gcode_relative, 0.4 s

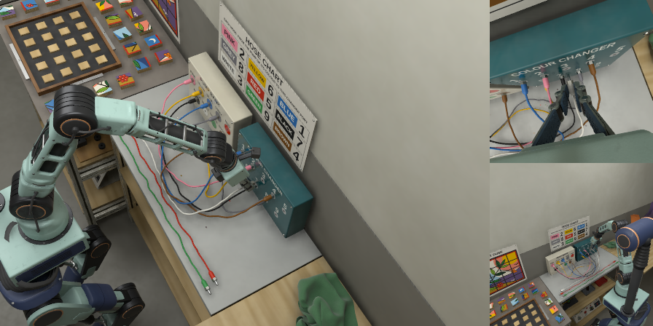R 566 -226 155, 41 -5 -91, -12 -99 0, 14. Base. Camera -12 -875 1543, 37 42 -83, 81 -58 6

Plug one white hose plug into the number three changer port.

G91 G1 X7.8 Y-0.2 Z-9.5 A-0.4 B-0.1 C1.3 S0.2
